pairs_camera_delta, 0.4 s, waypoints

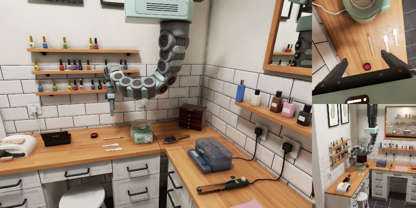R -322 56 1275, -2 95 30, 19 30 -94, 110. Base. Camera 647, 2 -95 -30

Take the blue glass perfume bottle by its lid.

position x=+0 y=+0 z=-1 rotation rx=+0.1 ry=+0.0 rz=+0.0 | base forward=-20 left=-105 turn_left=-6.4
